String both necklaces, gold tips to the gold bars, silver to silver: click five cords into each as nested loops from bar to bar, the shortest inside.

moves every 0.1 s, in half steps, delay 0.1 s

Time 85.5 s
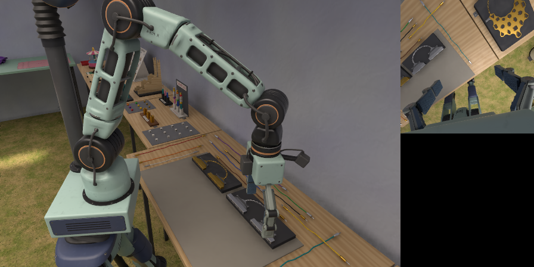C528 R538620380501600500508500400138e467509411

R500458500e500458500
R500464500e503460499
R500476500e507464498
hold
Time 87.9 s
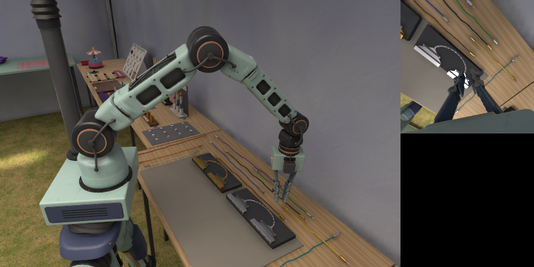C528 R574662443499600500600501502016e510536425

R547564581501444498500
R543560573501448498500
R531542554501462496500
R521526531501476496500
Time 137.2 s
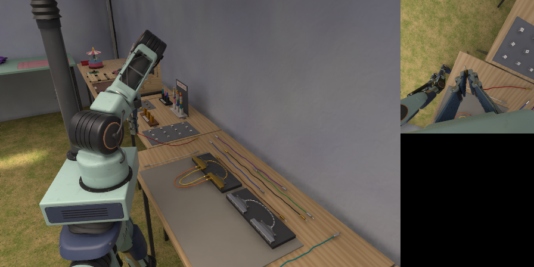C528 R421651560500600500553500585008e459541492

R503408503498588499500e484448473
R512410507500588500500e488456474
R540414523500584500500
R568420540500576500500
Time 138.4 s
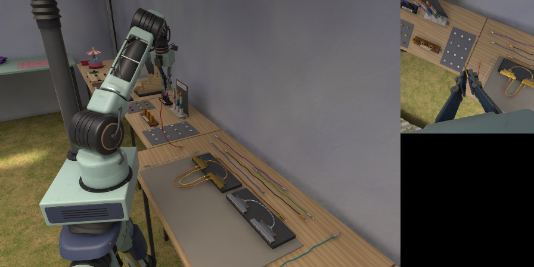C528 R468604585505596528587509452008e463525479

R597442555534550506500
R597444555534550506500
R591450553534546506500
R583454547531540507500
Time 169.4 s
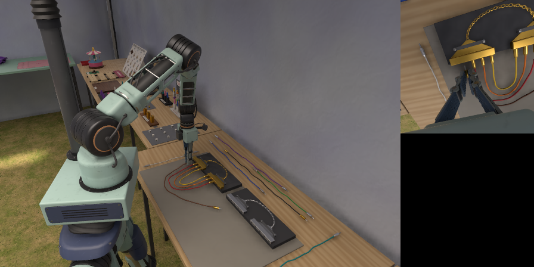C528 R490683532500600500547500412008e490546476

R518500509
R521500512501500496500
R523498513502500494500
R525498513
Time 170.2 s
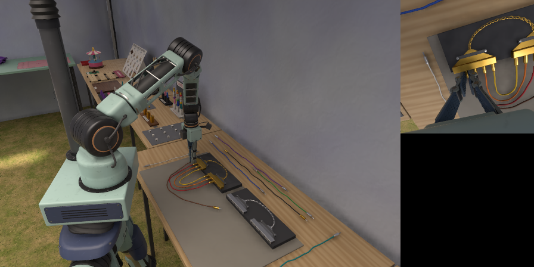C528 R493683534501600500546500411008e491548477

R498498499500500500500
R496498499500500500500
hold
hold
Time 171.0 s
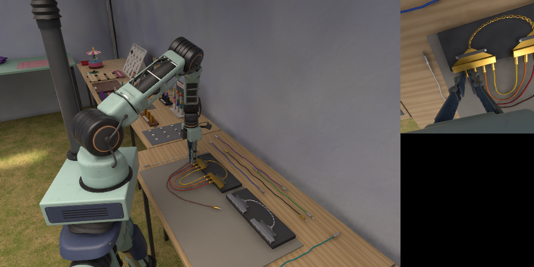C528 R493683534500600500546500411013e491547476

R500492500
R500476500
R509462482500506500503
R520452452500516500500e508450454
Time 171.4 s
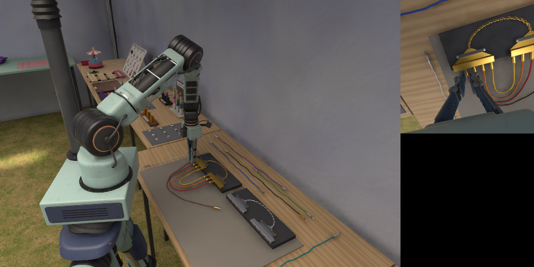C528 R493678533500600500545500411014e491543474

R531454420500524500500
R539464399500532500500
R540476391499536502500
R545482384497536501500
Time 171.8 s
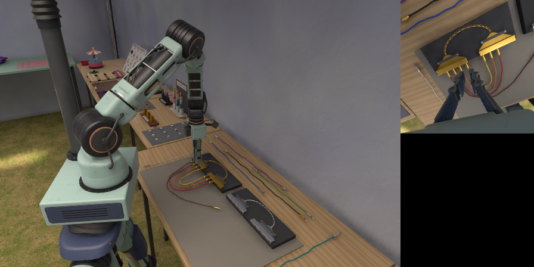C528 R501670512500600501524501403016e492530460

R545490384498536499500
R545498384498538499500e513472436
R544508386499538502500e518484439
R546516387499536502500e517492447
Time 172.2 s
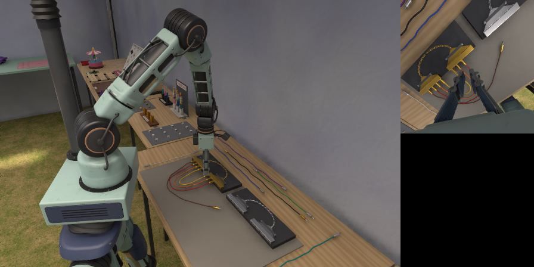C528 R511669486500600501495501400016e494523446

R543520390498534499500e516496450
R540520396498532499500e519500454
R532516418500526500500
R523512442498518499500
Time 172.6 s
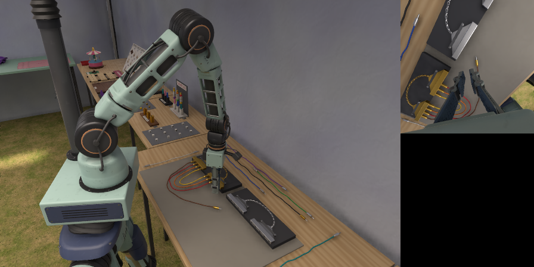C528 R519673465500600501472501404016e499523435

R512508468498510499500
hold
R501500498
hold
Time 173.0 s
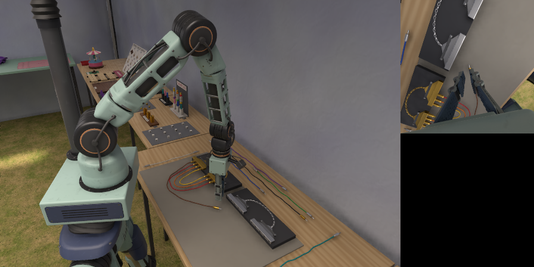C528 R521674460500600500467500405016e499524434

hold
R496508499
R492520497
R484536496
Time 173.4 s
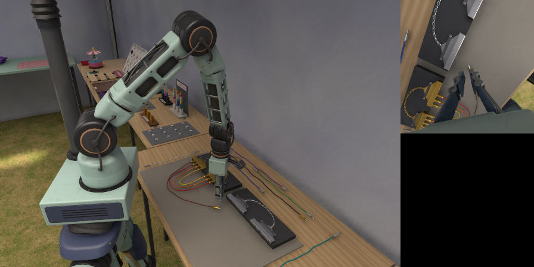C528 R520676460500600500468500405016e500525435

R480544497500498500500
R486540497
R492532497
R497524497
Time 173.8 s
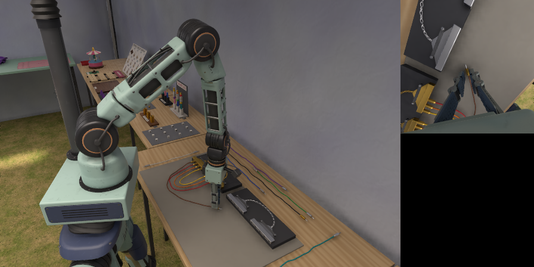C528 R517686459500600500468500405016e502530442

R500518500
R500510500
hold
R500504500500500500484
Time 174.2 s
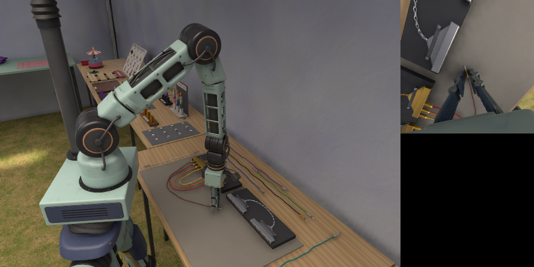C528 R517687459500600500468500405016e503532444

hold
hold
hold
hold
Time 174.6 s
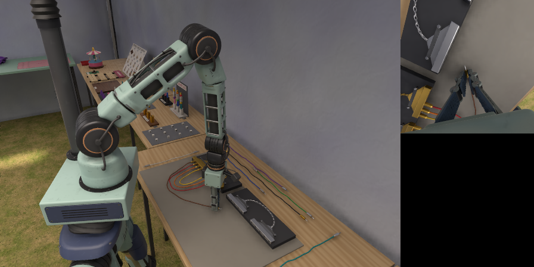C528 R517687459500600501468501405008e503532444

hold
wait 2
R499490502500498500500
R497476508500494500500
R487468529500476500500
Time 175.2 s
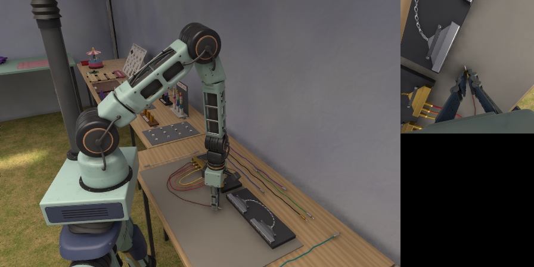C528 R516684461500600501472501404008e502530443

R476470553499456502500
R469482572497442501500
R467492579500436500500e490504528
R467496579502436501500e495510524
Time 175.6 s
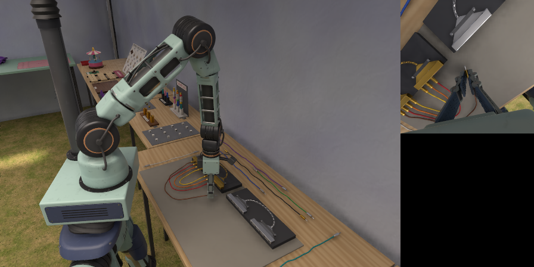C528 R510681474500600500510500401008e498528447

R469496574502438501500e499512521
R476498555502454501500e501510515
R484498537502470501500e501508509
R494498517502486501500e501504503
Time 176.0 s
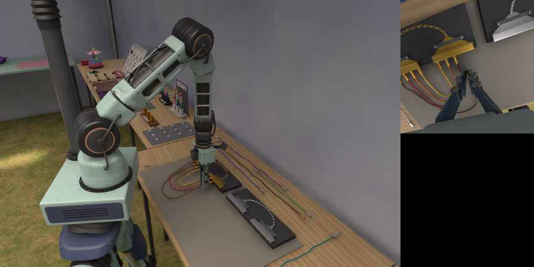C528 R505680487500600500545500411008e498530451

R499500504e502502501
R500500500500500500500e502500501
R500500500
hold
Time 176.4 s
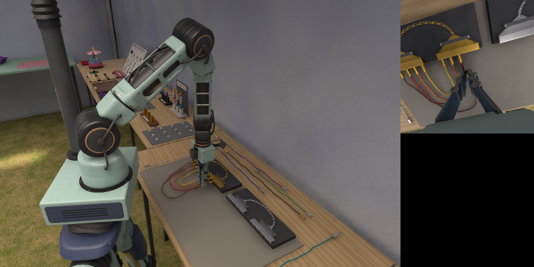C528 R505680487500600500547500412008e498530451

hold
R510504497
R521510495
R528516493
R531516496
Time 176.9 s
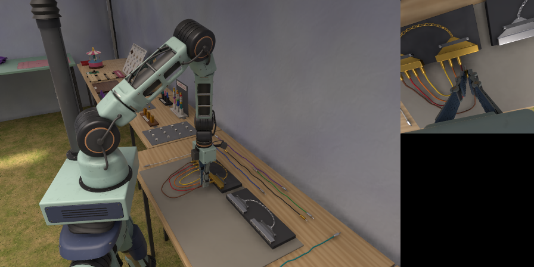C528 R508681487500600500547500412008e501533450

R527508501
R523502506
R518500509
R517500511
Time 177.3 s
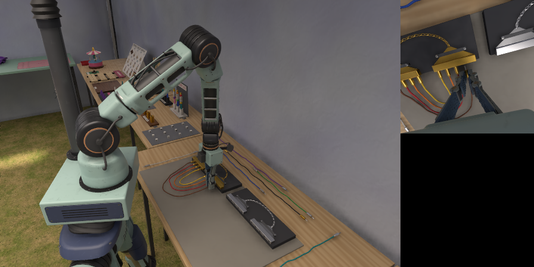C528 R513683487500600500547500412008e503535448

R519500511501500498500
R525500513502500494500
R527498514505500493500
R530498517505500493500
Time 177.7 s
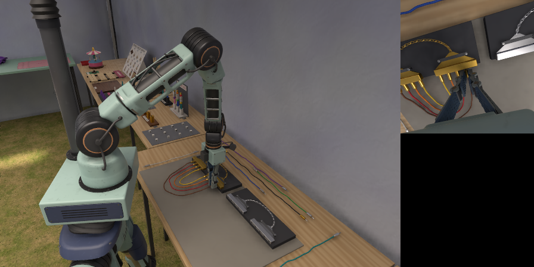C528 R515683488500600500547500412008e504536449

R526498516
R521498512
R509498505503500497500
R498498499502500501500e503500491
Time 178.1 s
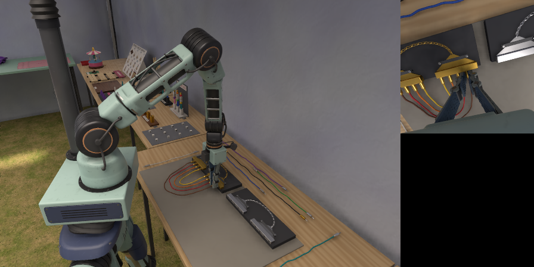C528 R517683489501600500547500412008e504537449

R496500499
R496500499500500500500
hold
hold
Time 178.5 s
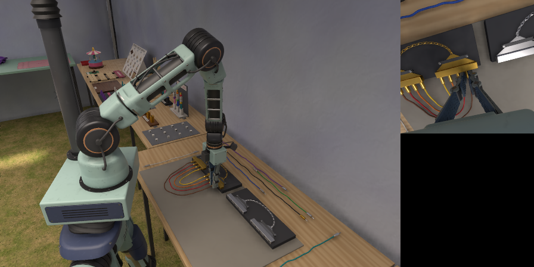C528 R516683489501600500547500412008e504537448

R496500499499500502510
R496500499499500502505
hold
hold
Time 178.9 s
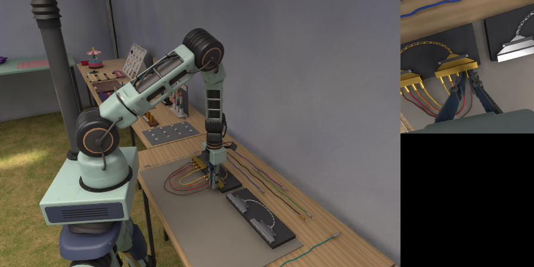C528 R516683489500600500547500412013e505537447

R500490500
R500474500
R519460490500510500503
R550454474500528500500
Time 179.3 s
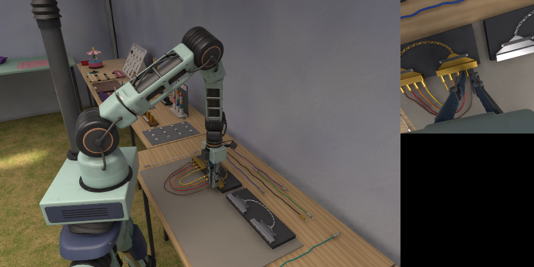C528 R516679489500600500546500411013e504534444

R583458458500544500500
R601472450500554500500
R609480446500558500500
R612484443500560500500e524520453
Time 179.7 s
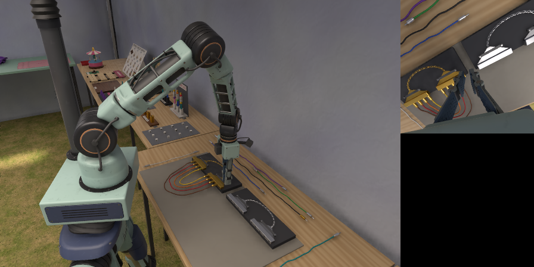C528 R535671479500600500513500401016e506532433

R612488443500560500500
R612494443500558500500
R614502446498558499500
R614508444499560497500
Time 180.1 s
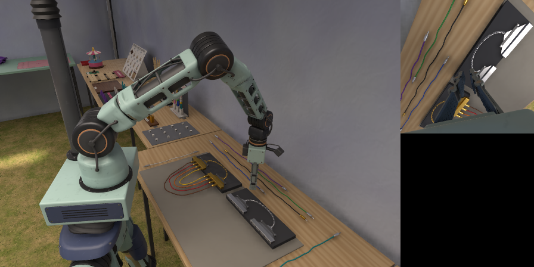C528 R560669466499600500468500405016e512540426

R612514445499560497500
R612518443501560498500e534574489
R609520446501556498500e533586491
R604522449499554497500e528594500
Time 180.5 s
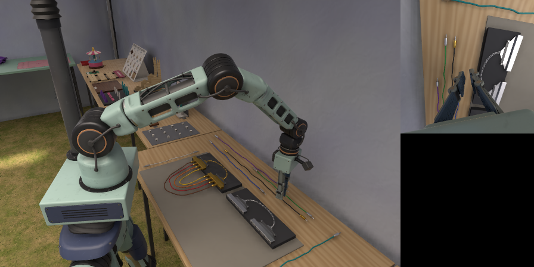C528 R588673452499600501426499433016e519557424

R585518459499544497500
R556512474499530497500
R533506485499516497500
R515502495499506497500
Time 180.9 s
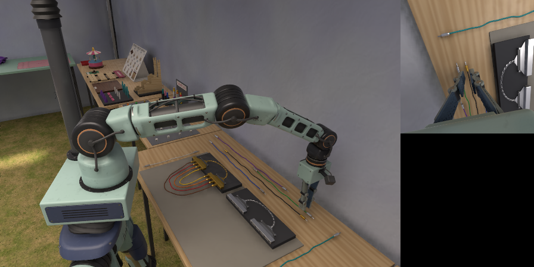C528 R601676446499600500412499453016e523573425

hold
hold
hold
hold
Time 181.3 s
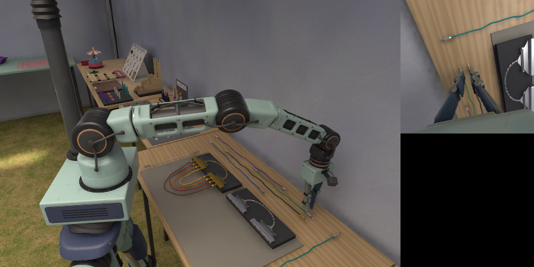C528 R602676445500600500411500454016e523573426

hold
R502500501
hold
hold
hold
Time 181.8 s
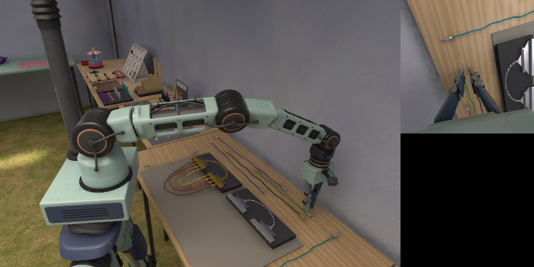C528 R602676445500600500411500454016e523573426

R497510503
R492520504
R487534506500498500500
R485542507
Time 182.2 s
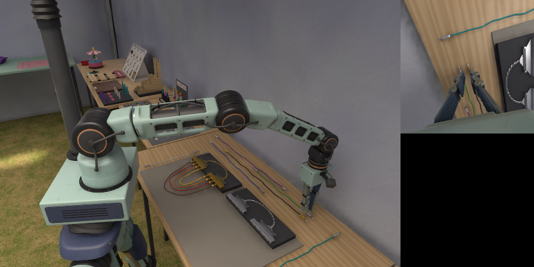C528 R600680446500600500411500454016e523574426

R489540507
R494532504
R497526501
R498520499
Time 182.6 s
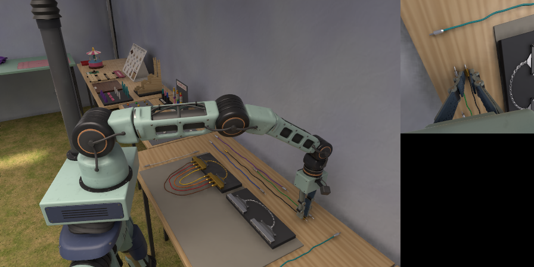C528 R599688447500600500412500453016e523578427

R500510500
hold
R500504500500498500484
hold
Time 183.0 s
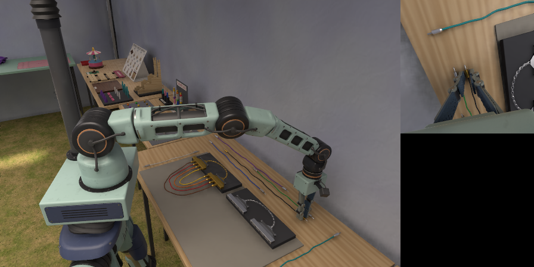C528 R599688447500600500412500453009e523578427

R498504499
hold
hold
hold
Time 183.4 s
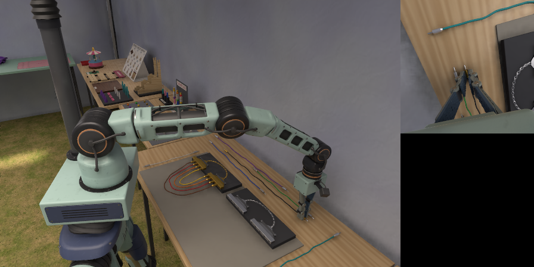C528 R599689447500600500412500453008e523578427

R498486499
R498462499500496500500
R502422501500482500500
R500392500500466500500
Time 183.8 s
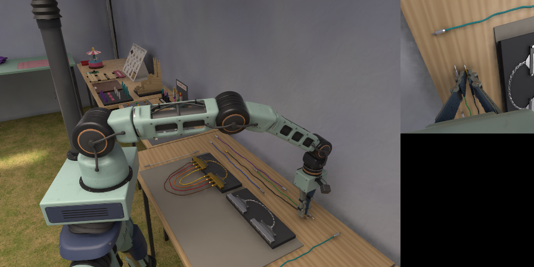C528 R599680447501600500415501447008e523571426

R500372500500454500500
R498364499500446500500e481420476
R498360499500442500500
R500362500500444500500
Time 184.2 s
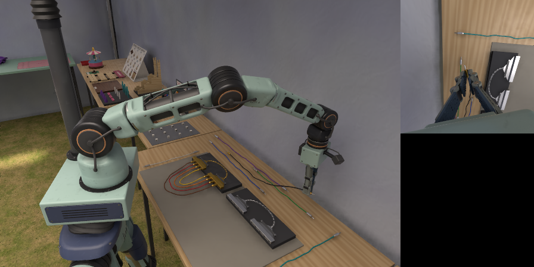C528 R598651447502600500441501419008e518552421

R499362504501444498500
R493368512499446497500
R481380540499454497500
R469398574501464498500
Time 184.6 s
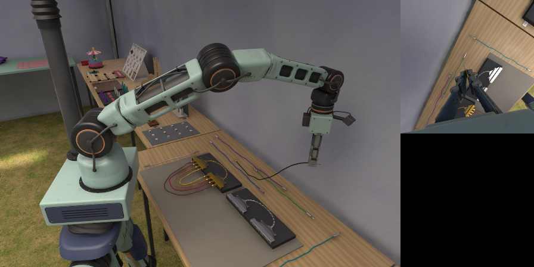C528 R597622451505600501477502403008e512539421

R460418598501474496500
R456426608502478494500e471462534
R452428608503480492500e471462534
R453430606503480491500e469462533
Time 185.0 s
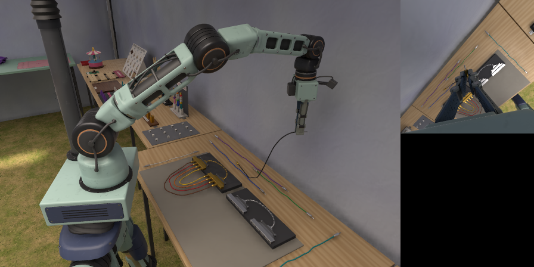C528 R587605473509600503495503400008e505530428

R451428610506480489500
R453430606506480489500
R453428606507480488500
R453430604509480486500
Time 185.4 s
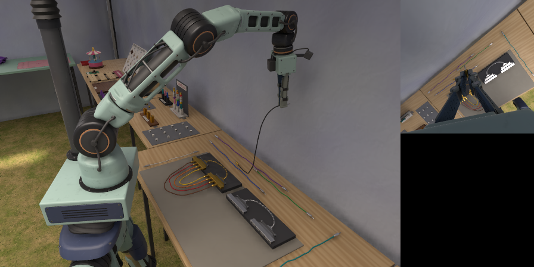C528 R577589497517598509511507401008e497522436

R453428606512480485500
R451428604513480483500
R452428602513480481500
R449428603515480482500
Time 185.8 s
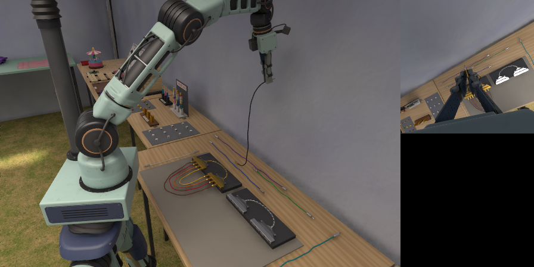C528 R566573520527594520528513405008e489517442

R449428605518480481500e471482515
R452430602518480481500
R457432595518480481500
R459438587517482483500
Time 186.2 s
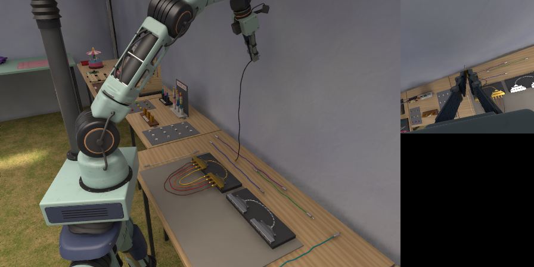C528 R555558543535586536544519412008e483514446

R468454563514488486500
R479472539512492490500
R492488516
R499496504
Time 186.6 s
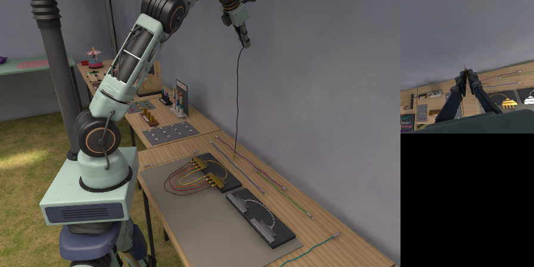C528 R550550552539580545551522417008e479512447

hold
hold
hold
hold
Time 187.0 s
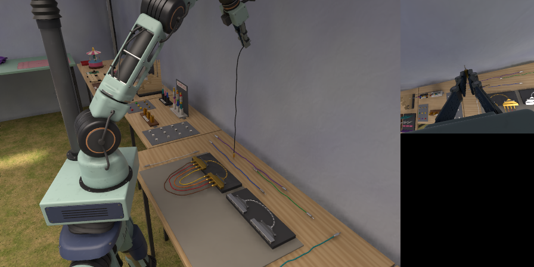C528 R550551553539580545551522417008e480512447

hold
hold
hold
R499490497501500498500
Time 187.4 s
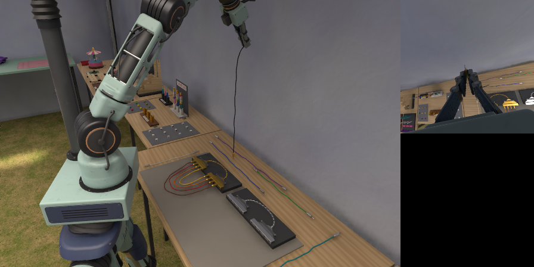C528 R550551553539580545551522417008e480512447

R498478495503500497500
R494460487503500497500
R492450482503500497500
R488450474501500498500
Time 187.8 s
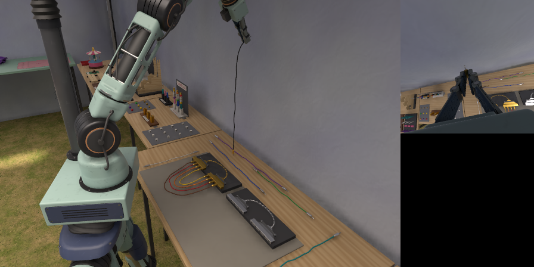C528 R549542549541578547552523417008e477509444

R486458467497500501500
R483472460492500505500
R481488453488500509500
R476496442485500512500
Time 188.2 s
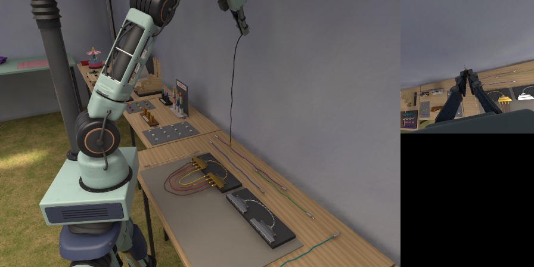C528 R546537542539581543551520416008e474506441

R474500433483500513500
R472502426480502514500
R468504418477502517500
R463504410477500517500e493490474
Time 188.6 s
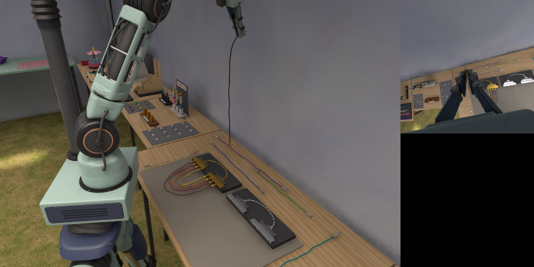C528 R538537523529591529548512413008e471504436

R462504401479500518500
R459502396478500520500
R459504396475500521500
R463506403475500523500
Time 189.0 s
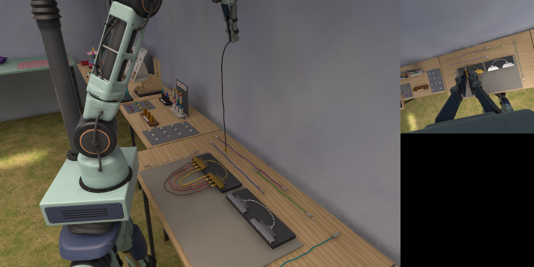C528 R531538504518597516547506412008e466500429

R465508408476500525500
R471508417478502524500
R474514425480500525500
R478532432482500521500
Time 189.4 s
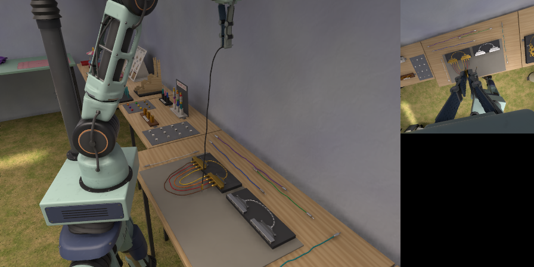C528 R523540485500600501547501412008e466500426

R480550444485500518500
R481558453490500516500
R485560460493500512500
R491550467491500512500
